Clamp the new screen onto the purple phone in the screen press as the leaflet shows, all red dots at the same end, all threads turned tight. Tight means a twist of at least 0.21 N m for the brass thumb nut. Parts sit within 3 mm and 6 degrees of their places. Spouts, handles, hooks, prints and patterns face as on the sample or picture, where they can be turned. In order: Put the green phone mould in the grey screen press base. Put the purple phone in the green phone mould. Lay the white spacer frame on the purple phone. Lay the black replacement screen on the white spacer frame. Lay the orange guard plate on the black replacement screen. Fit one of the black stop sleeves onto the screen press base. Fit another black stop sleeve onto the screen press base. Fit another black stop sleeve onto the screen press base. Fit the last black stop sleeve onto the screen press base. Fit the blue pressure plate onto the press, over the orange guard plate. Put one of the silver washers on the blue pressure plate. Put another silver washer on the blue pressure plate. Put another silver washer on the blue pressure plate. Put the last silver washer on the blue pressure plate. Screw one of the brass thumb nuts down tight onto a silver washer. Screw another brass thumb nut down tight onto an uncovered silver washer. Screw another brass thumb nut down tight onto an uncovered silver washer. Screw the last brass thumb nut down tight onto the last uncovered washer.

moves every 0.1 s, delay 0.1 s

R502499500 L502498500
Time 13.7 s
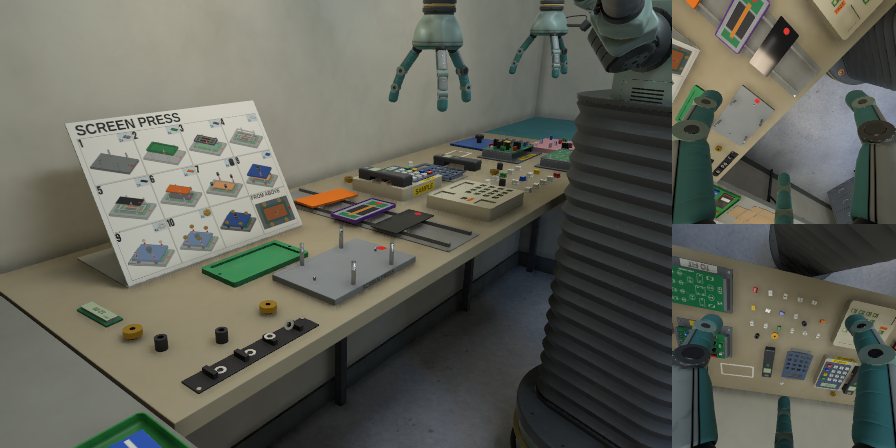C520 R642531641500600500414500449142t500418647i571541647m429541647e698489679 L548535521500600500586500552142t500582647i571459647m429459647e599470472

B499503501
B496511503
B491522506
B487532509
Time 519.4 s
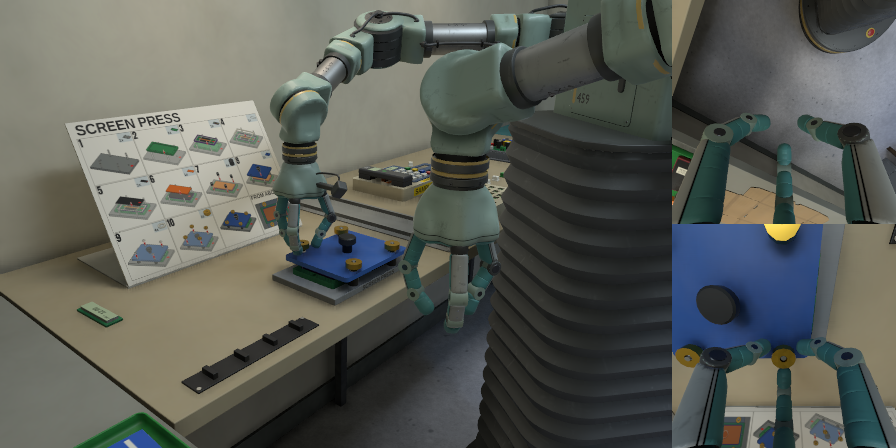C520 R486594485500600500405500468031t500477647i521512646m479512647e523509540 L534579395500600499590500544037t500526646i523487647m477487647e585493353

Rt500505500i496498500m504498500
Rt500505500i496498500m504498500
Rt500500499i501500500m504498500
Rt500504498i497498498m504498498
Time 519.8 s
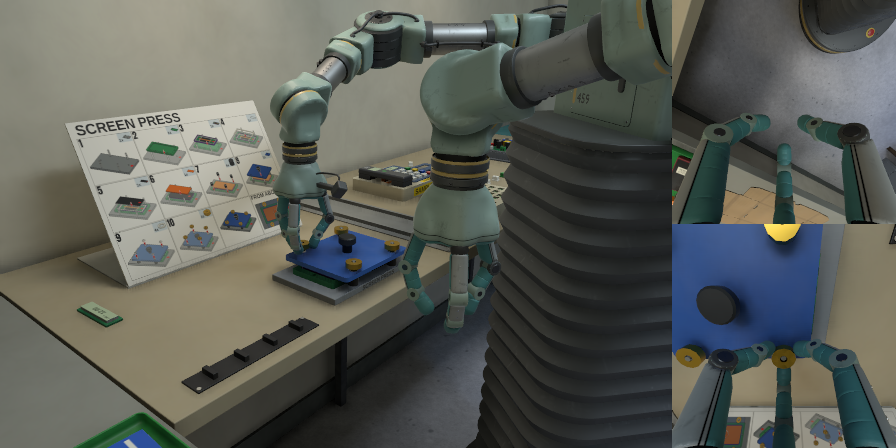C520 R486594485500600500405500468024t500480647i518511647m483510647e523509540 L534579395500600499590500544037t500526646i523487647m477487647e585493353

Rt500508496i491494495m508495495
R501499501500502500500t500510496i489494495m509495495
R501498501500515501500
R501498501500532501500
R501498501500551500500i491495496m508494496
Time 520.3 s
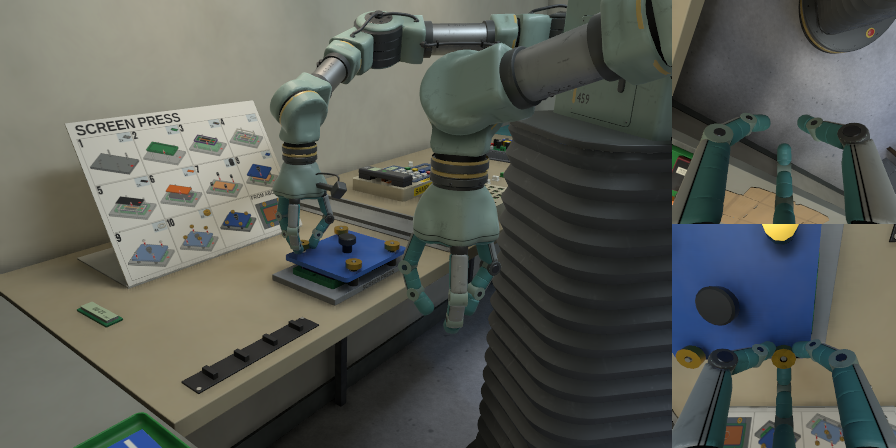C520 R486594485500600500404500471022t500481646i517510646m484510646e523509540 L534579395500600499590500544037t500526646i523487647m477487647e584493353

R501498501500565500500t500508497
R501498501499573500500
R501498501499577500500e500510501
R501498501499579500500
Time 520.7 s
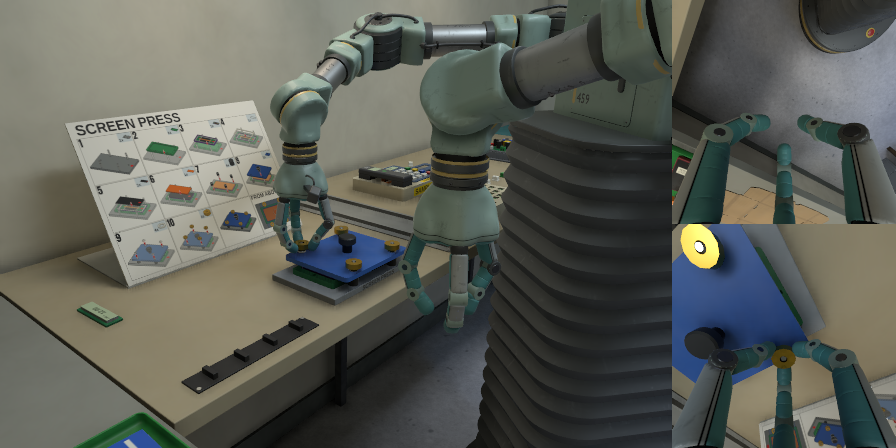C520 R486594485500600500405500531022t500481647i517510646m484509646e523510541 L534579395500600499590500544037t500526646i523487647m477487647e585493353

R501498501500579500500
R501499501500579500500t500510496i489493495m511493494
R501498501500579500500t500511495i488493494m512492493
R500498501500579500500t500511495i487492493m512491493
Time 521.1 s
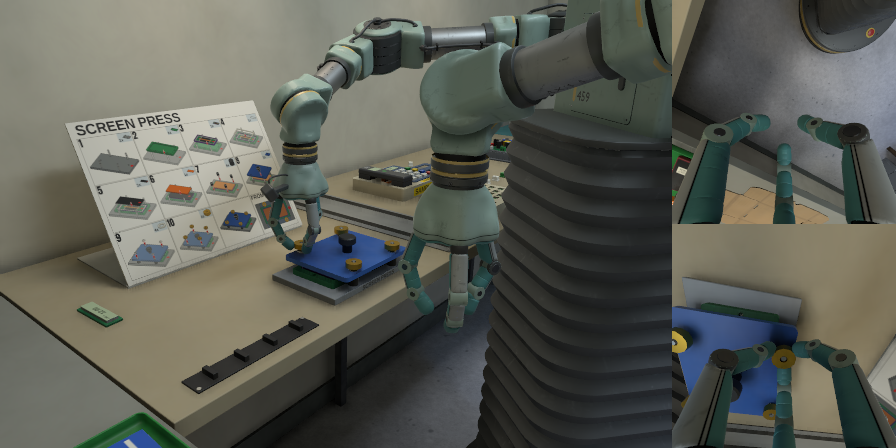C520 R486594485500600500461500592022t500481647i517510646m484510646e523512542 L534579395500600499590500544037t500526646i523487647m477487647e584493353

R501498501500580500500
R500498501500580500500
R501498501499580500500e501513502
R500498501500579500500
